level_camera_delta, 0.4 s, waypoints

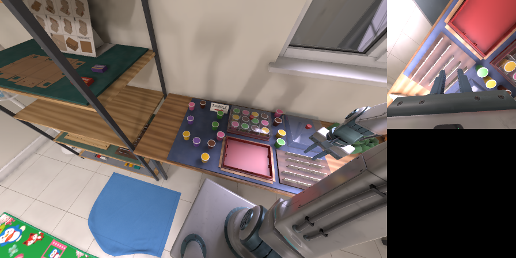R 516 520 246, 0 100 0, -50 0 87, 26. Base. Camera 724, 0 81 59, 100 0 0

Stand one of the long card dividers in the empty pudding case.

R522551474500553499500 B500500500
